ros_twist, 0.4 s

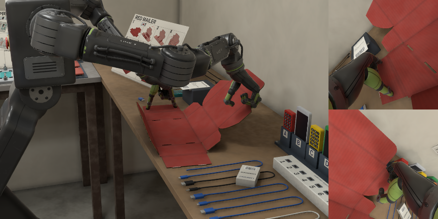R 610 -127 917, -22 2 -98, 97 -11 -22, 27, tips 16 18 106, 16 78 108, 6 43 74, -10 40 66, -21 39 60. L 464 245 814, 1 -1 -100, -99 11 -1, 66, tips 13 10 123, 13 -97 126, 6 -44 70, -10 -40 62, -21 -40 56. Base. Camera -49 -1480 1471, 27 90 -35, 96 -29 -1

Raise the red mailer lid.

right_twist: {linear: {x: -0.180, y: 0.020, z: 0.132}, angular: {x: 0.02, y: 0.17, z: -0.01}}
right_gripper: {position: 0.025}
right_thumb: {thumb_x: 0.000, thumb_y: 0.000, thumb_z: 0.000}
right_index: {index_x: 0.003, index_y: -0.005, index_z: -0.002}
right_middle: {middle_x: 0.000, middle_y: 0.000, middle_z: 0.000}
right_ring: {ring_x: 0.000, ring_y: 0.000, ring_z: 0.000}
right_little: {little_x: 0.000, little_y: 0.000, little_z: 0.000}
left_twist: {linear: {x: 0.000, y: 0.000, z: 0.000}, angular: {x: 0.00, y: 0.00, z: 0.00}}
left_gripper: {position: 0.051}
left_thumb: {thumb_x: 0.000, thumb_y: 0.000, thumb_z: 0.002}
left_index: {index_x: 0.000, index_y: 0.001, index_z: 0.001}
left_middle: {middle_x: 0.000, middle_y: 0.000, middle_z: -0.007}
left_ring: {ring_x: 0.000, ring_y: -0.002, ring_z: -0.008}
left_little: {little_x: -0.002, little_y: 0.000, little_z: -0.004}
cmd_vel: {linear: {x: 0.000, y: 0.000}, angular: {z: 0.000}}
